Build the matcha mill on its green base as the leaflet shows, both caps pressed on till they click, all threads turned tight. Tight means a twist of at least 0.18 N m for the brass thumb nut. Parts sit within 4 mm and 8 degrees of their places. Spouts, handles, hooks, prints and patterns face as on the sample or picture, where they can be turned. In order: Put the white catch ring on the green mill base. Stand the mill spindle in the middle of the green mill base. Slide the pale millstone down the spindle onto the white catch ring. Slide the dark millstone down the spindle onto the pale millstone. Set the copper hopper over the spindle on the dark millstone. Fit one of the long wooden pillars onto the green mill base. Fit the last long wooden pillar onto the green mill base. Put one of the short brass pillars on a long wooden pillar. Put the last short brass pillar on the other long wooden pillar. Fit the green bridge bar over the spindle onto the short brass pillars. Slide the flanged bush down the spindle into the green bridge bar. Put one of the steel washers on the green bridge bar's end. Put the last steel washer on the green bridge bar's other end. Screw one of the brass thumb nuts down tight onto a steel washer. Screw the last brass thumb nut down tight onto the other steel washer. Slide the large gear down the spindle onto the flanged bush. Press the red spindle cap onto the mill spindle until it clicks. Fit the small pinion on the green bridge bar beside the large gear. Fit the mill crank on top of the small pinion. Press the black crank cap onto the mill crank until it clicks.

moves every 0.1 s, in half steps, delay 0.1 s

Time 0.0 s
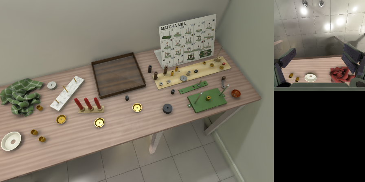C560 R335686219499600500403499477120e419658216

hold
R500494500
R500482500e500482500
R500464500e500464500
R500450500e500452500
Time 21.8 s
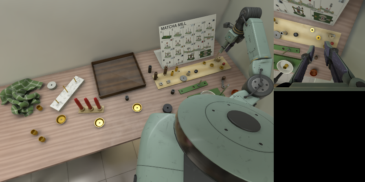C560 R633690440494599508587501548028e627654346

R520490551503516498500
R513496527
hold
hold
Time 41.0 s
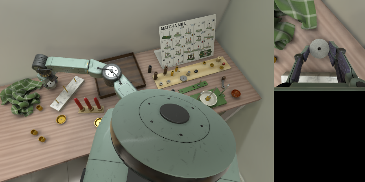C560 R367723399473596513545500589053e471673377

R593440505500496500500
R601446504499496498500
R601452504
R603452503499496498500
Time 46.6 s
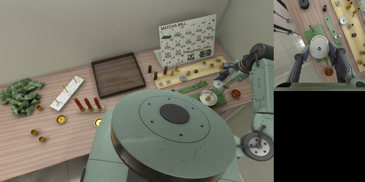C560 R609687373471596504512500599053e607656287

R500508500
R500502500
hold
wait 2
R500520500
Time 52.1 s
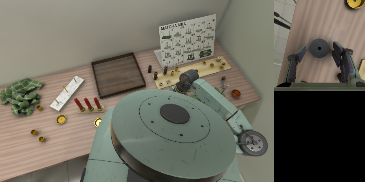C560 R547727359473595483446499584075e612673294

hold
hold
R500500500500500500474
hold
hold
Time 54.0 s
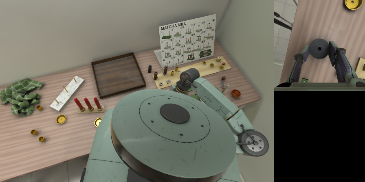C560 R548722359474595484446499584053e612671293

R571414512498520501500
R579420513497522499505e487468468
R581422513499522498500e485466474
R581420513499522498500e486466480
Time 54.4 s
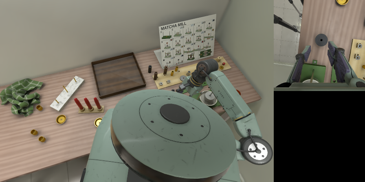C560 R563705362471595487459500591049e610665286

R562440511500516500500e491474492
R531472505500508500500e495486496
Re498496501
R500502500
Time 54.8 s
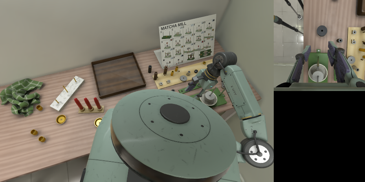C560 R574694363470595491468499595049e608660283

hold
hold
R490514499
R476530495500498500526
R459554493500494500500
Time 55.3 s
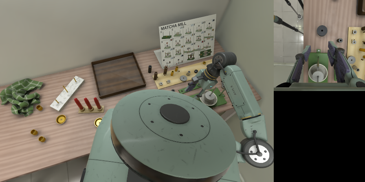C560 R574695363470595490468500595049e608661284

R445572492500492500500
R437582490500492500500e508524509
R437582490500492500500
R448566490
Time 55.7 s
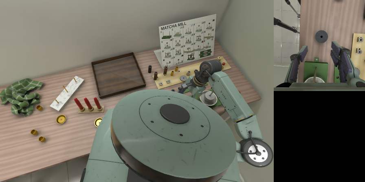C560 R563709362471595489463500593071e609666285

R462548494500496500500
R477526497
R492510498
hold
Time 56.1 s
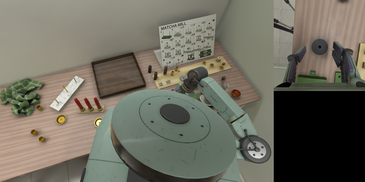C560 R554720360472595487460501592075e611669287

hold
R501512502
R501526502501500502500
R500532500
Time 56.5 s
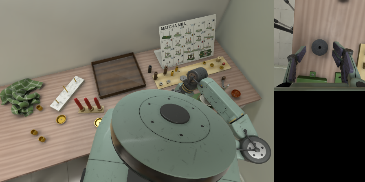C560 R554721360472595488461500592075e611670287

R500530500
R500524500
R500518500
R500510500
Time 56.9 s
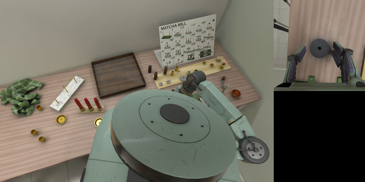C560 R554727361471595488460500592075e611673287

hold
hold
R500500500500500500470
hold
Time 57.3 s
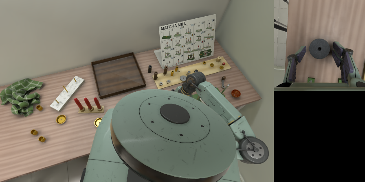C560 R554728361471595488460500592075e612674287

hold
hold
hold
hold
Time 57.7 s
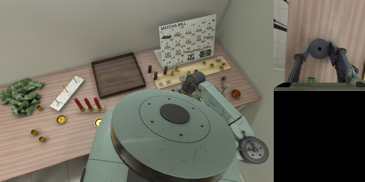C560 R554728361471595488460500592054e612674287

hold
hold
hold
hold
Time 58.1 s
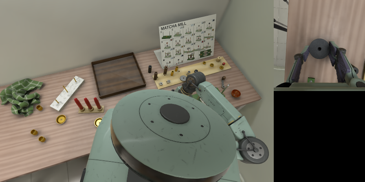C560 R554728360471595488460500592054e612674287

R500478500
R503456501500502500500e494470497
R523430503500506500500
R543416507500510500500
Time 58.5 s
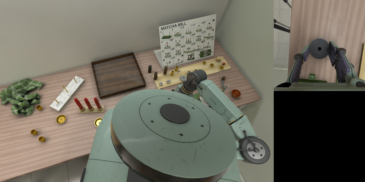C560 R555722361471595488461500592053e611671287

R559410510500512500500
R567412512500514500500
R567416512498516501500
R569416511500516500500e486462492
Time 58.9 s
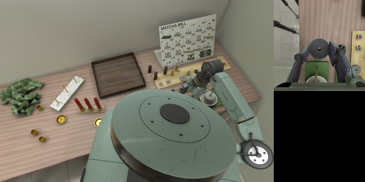C560 R567704363470595491470499595053e609665283

R571418512499516498500
R576426512499518498500
R587448515499520498500
R601470516500522500500e499492505
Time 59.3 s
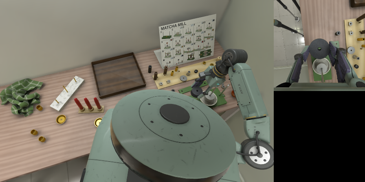C560 R582688365469595495482500598053e606658282

R609482518500524500500e500492512
R610486520499526498500e500492516
R605488518499524498500e502492524
R602488518501524497500
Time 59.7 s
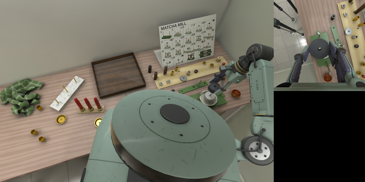C560 R602684368468595499497500600053e606656284

R584490514501520497500
R559494510501514497500
R531498505
R508500502499502498500
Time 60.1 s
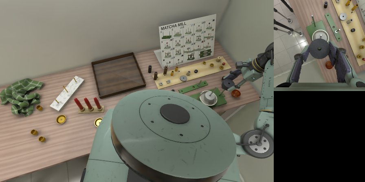C560 R620682370469595504512499599053e607656289

hold
hold
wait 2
R500500500
R500502500
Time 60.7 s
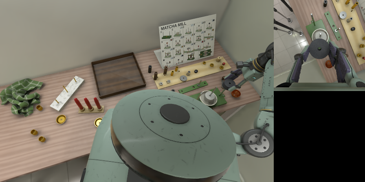C560 R620682370469595504512500599053e607655290

hold
hold
hold
R485504502
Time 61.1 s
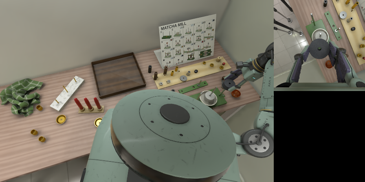C560 R620682370469595504512500599053e607656290

R468510504
R450514510
R444516511
R458518508
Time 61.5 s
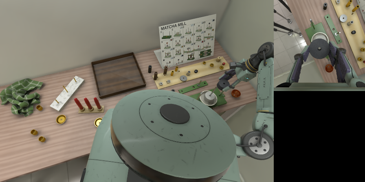C560 R613684372470595504512500599053e607656288

R479520503
R494518501
R498514501
R500508500
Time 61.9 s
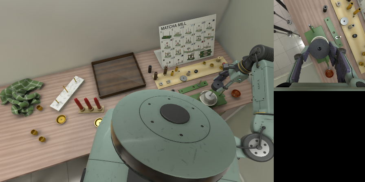C560 R609688373469595504512500599053e607658287

hold
hold
hold
R500516500e500502496
R500534500e502510492
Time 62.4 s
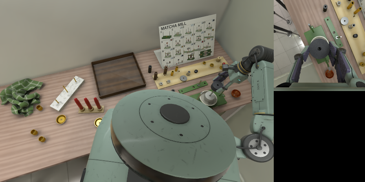C560 R609689373469595504512500599053e608659287

R500550500
R500556500
R502560499
R502558499
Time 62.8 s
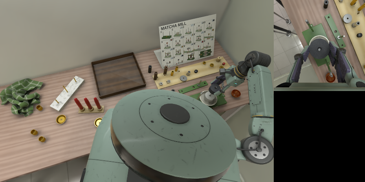C560 R609699373469595504512500599053e609662285

R501550502
R500542500
R500530500
R500520500
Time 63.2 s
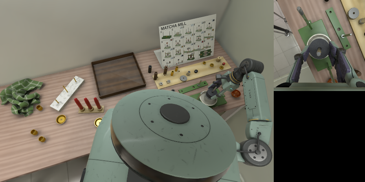C560 R609709373469595504512500599053e610668284

hold
hold
R500502500500500500510
R500502500500500500509
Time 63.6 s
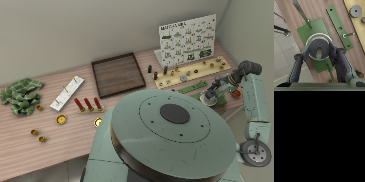C560 R609712373469595504512500599053e610670284

hold
hold
hold
hold
R500480500
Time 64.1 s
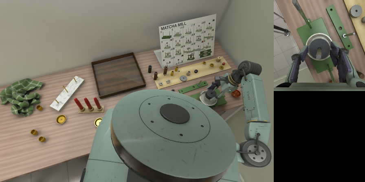C560 R609712373469595504512500599063e610670284

R500458500
R500430500e491462505
R500410500e488448511
R503398501
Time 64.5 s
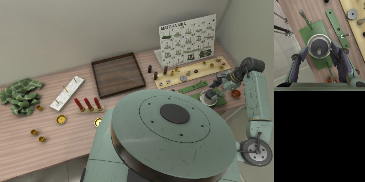C560 R609704373469595504512500599063e609666284

R514404504501502497510
R546448513499510489500
R581490521497518483500
R600518526495524480500
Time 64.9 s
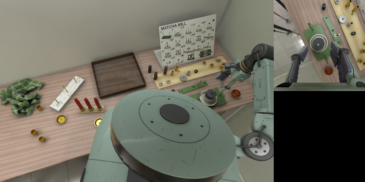C560 R613687374473596505515499599066e607656288

R602528525495524480500
R588550521495520482500
R577572518496518484500
R569588516496516484500e509522516
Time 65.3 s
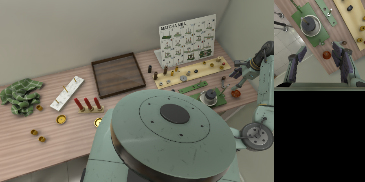C560 R630690378484599505529500596073e608656296

R563590514496514484500
R559588515497512486500
R556586514496512489500
R547570510497510490500
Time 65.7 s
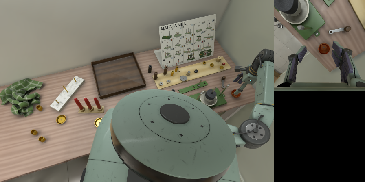C560 R645709382495600502540500592073e610661300

R532550507498508492500
R517524502
R505510501
hold
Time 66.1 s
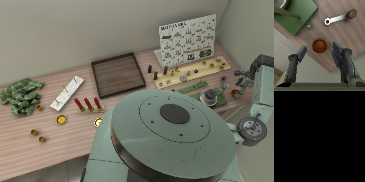C560 R653720383500600500545500589073e612666303

hold
R502512499
R504524495
R502530496
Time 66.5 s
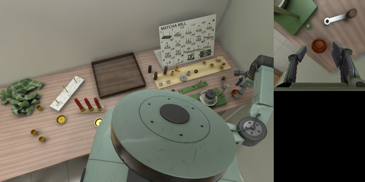C560 R653721383500600500545500589073e612666303

R502526499
R500522500
R500520500
R500512500
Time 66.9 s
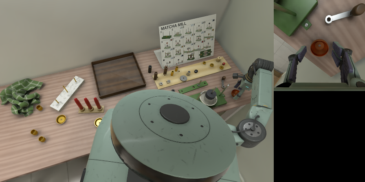C560 R653726383500600500545500589073e612669302

hold
hold
R500500500500500500476
hold
hold
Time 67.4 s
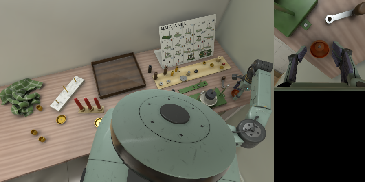C560 R653728383500600500545500589073e612669302

hold
hold
hold
hold
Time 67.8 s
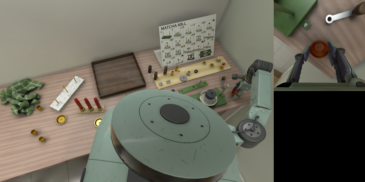C560 R653728383500600500545500589051e612669302

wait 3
R500482500
R497460499
R488434495500504500500
R476418491500506500500
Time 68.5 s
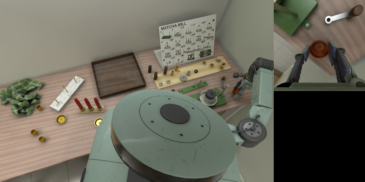C560 R653723383500600500545500589051e612668302

R465408488500508500500
R460406486500510500500
R456406484500512500500
R455408482500512500500
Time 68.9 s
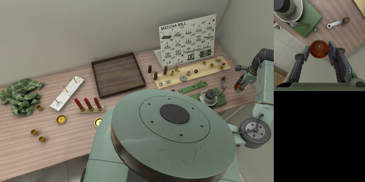C560 R647706380500600500550500587051e609658299

R451416482498512501500e488474484
R442424480498514501500e495492482
R428446474498518501500e497500470
R415466468500520500500e494498457
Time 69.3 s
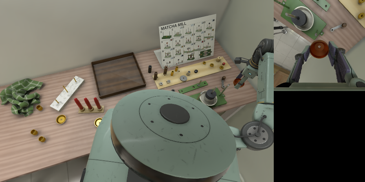C560 R635687376501600500559499581051e606652295

R409478466501522502500e490494455
R412482467499522503500e492500461
R430486473499518503500e494500473
R451490482498512501500e501508486
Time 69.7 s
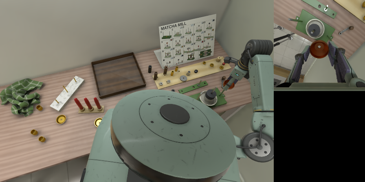C560 R616682370501600500570499571051e604651286

R477496492e503508498
R493500499499502503500e504508502
hold
R500500500
